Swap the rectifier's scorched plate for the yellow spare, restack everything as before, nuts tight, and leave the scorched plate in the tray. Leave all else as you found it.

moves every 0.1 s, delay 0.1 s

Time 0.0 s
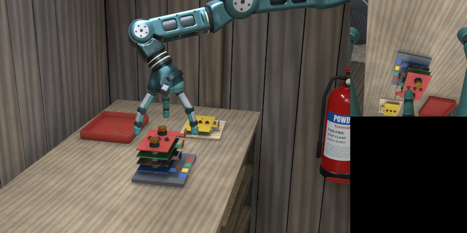C520 R494615546500600500413500549148t500416653i573542653m427542653e540538567

hold
R499500501
R497501505501503501500
R494504511504507501500
R490505519506511502500
R486508528508516503500
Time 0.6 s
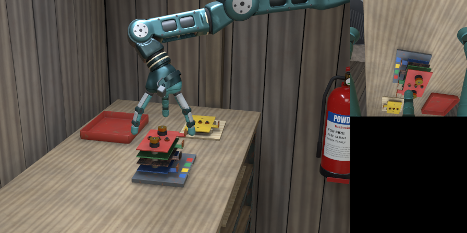C520 R492616549499600504416497555148t500416653i573542653m427542653e540539568

R483508535510521504500e501515514
R483509542512525504500e503520516
R484508547512529505500e504523519
R486508552512534506500
R490508555512538506500
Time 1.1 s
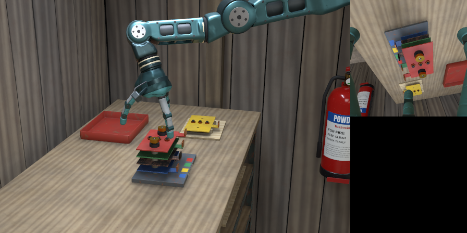C520 R484620571498597524449479583148t500416653i573542653m427542653e540549576

R495508557511541507500
R500507556509543507500
R505507554507546508500
R509505551505547508500
R513504546503547509500
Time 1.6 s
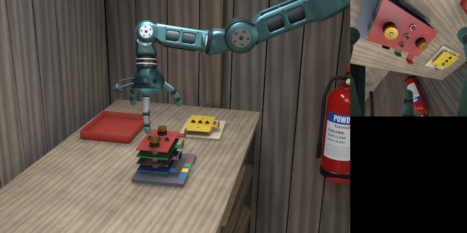C520 R483624600512592536525462589148t500416653i573542653m427542653e546565589

R515503542501546510500
R517503537499545511500
R516502532497543511500
R515500527495540511500
R513499523494536512500
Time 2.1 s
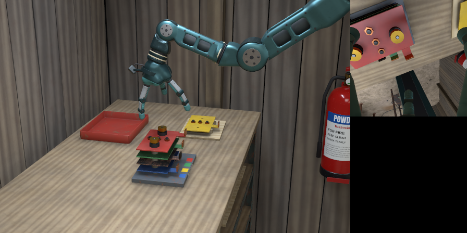C520 R491626620519596520588474541148t500416653i573542653m427542653e557581599

R511498519495532512500
R510497516495527511500
R508496513495523509500
R506497511495518508500
R505497508496513506500
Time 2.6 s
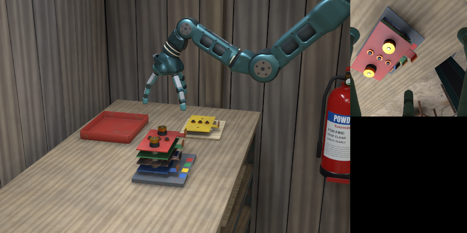C520 R496624629505600503600495492148t500416653i573542653m427542653e568591604

R503498505498508504500
R501499502499504502500
hold
hold
Rt500503500i498499500m502499500
Rt500508500i493496500m507496500
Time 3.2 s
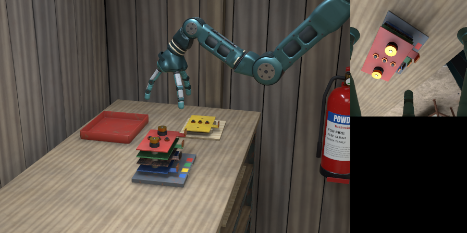C520 R497624630500600500598500482148t500416653i573542653m427542653e571593605

Rt500512500i490494500m510494500
Rt500510500i490494500m510495500
Rt500508500i491495500m509495500
Rt500505500i491495500m509495500
Rt500505500i491495500m509495500
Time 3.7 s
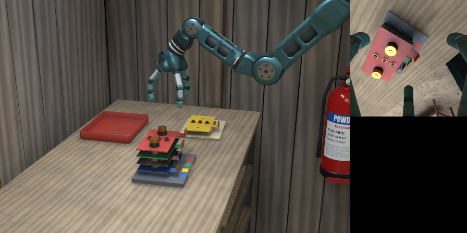C520 R497624630500600500598500482120t500431653i559534653m441534653e571593605

Rt500506500i491495500m509495500
Rt500507500i490495500m509495500
Rt500508500i490494500m510494500
Rt500508500i490494500m510494500
Rt500508500i490494500m510494500
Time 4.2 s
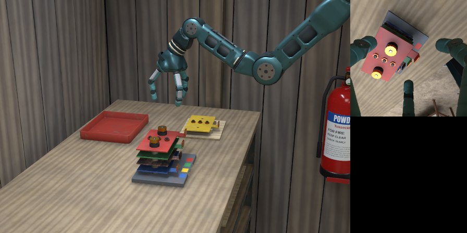C520 R497624630500600500598500482092t500441653i545526653m455526653e571593605

Rt500508500i490494500m510494500
Rt500508500i489494500m511494500
Rt500510500i489494500m511494500
Rt500512500i490494500m510494500
Rt500512500i495497500m505497500
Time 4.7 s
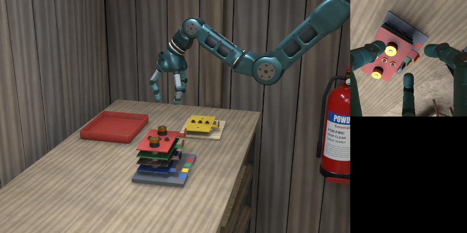C520 R497624630500600500598500482059t500455653i529517653m470517653e571593605

Rt500513500i496498500m504498500
Rt500504499i494497498m506497498
Rt500516494i479488490m521488490
Rt500505500i501500500m500500499
Rt500510497i492495496m508495496
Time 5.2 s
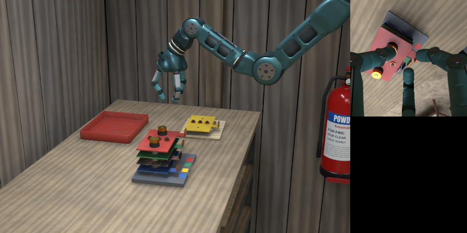C520 R497624630500600500598500482023t500473650i514508648m485508648e571593605

Rt500497503i511506505m489506505
Ri507504503
hold
hold
B499500506
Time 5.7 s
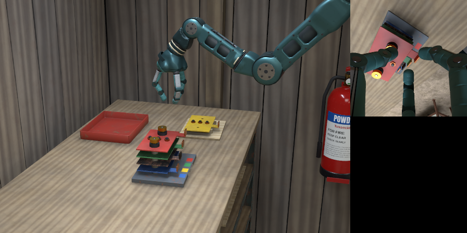C520 R497624630500600500598500482038t500472653i523513653m476514653e571593605

B496500517
B493500531
R501499498 B490500543
R501499497 B488499554
B486499563
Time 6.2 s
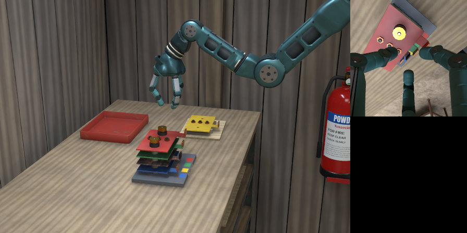C520 R495624615500600500600500491039t500472653i524514653m476514653e571593598

R500499498 B484499570
B483499574
B482499578
B482499579
B482499579
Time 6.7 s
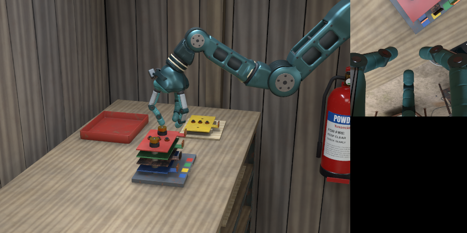C520 R498624571500600500598500518039t500472653i524514653m476514653e575593576

B483499576
B484499571
B485499563
B487499554
B490499543
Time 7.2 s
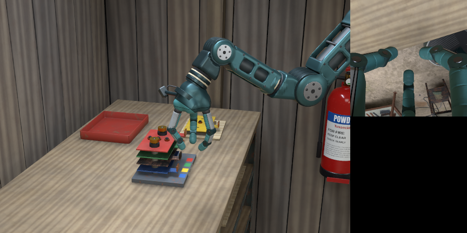C520 R512623531500600500590500543039t500472653i524514653m476514653e585593555

R499501502 B493500532
B496500520
B499500509
R499500501 B508500509
R499500501 B522500519
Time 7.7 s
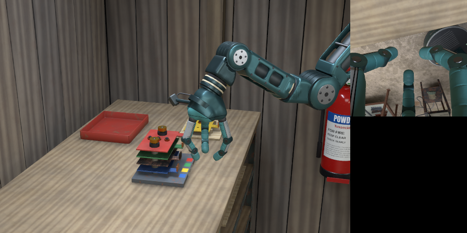C520 R518624519500600500586500551039t500472653i524514653m476514653e590593548

B537501533
R495503497 B549502545
B557502552
B561503554
B560503554
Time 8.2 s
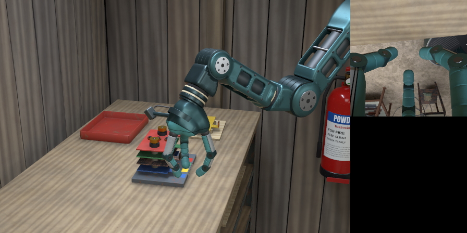C520 R504624493500600500578500562039t500472653i524514653m476514653e574593534

B556502550
B547502541
B535501532
B521501520
hold
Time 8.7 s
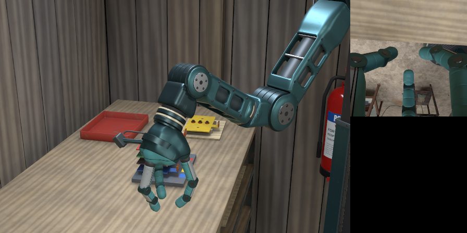C520 R494624462500600500567500574039t500472653i524514653m476514653e556593512

R503497504
hold
hold
hold
hold
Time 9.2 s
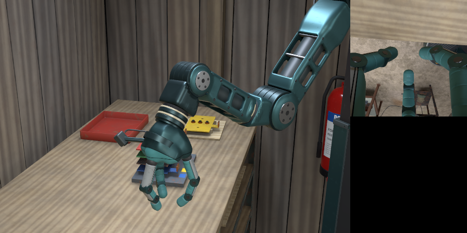C520 R495623462500600500567500574039t500472653i524514653m476514653e555593511

hold
hold
hold
R496499507500502500500
R489500513500504500500
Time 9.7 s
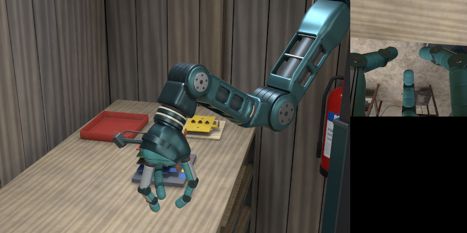C520 R494623462500600500567500574039t500472653i524514653m476514653e555593511

R483501522500506500500
R479501529500507500500
R476500539500509500500
R473499546500511500500
R473500550500512500500
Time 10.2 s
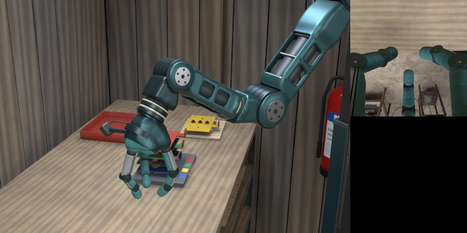C520 R484624477500600499577500564039t500472653i524514653m476514653e551593516

R474500552500513500500
R477500553500513500500
R480500553501512500500
R483500554501512500500
R485500555500512500500
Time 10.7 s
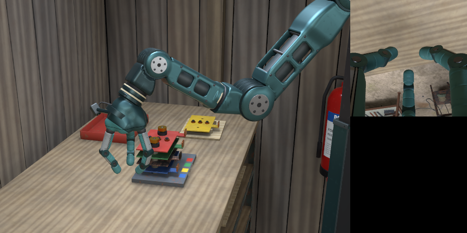C520 R472624505501600499589500545039t500472653i524514653m476514653e546593528

R487500556500512500500
R489500556501512500500
R492500556501513500500
R495500557501513500500
R498500557500512501500
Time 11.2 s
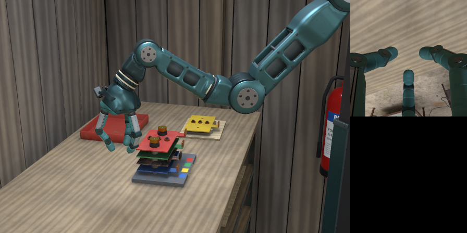C520 R466624535501600499597500524039t500472653i524514653m476514653e543593541

R500500557500512501500
R503500557500512500500
R505500556501512500500
R508500556501512500500
R510500556501512500500
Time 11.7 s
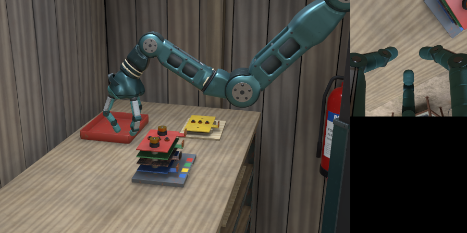C520 R467624565500600499600500502039t500472653i524514653m476514653e544593553

R513500555500512500500
R515500555500513500500
R518500554500513499500
R520500553501512499500
R523500552501512500500
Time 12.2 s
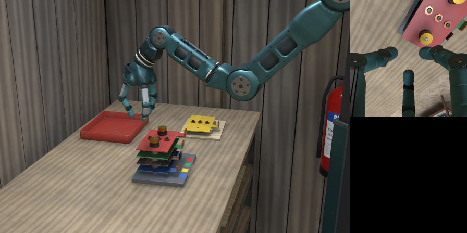C520 R475624594500600499598500479039t500472653i524514653m476514653e547593566

R525500550501512500500
R523500543500510500500
R520500535500509500500
R516500526500507500500
R511500518501505500500
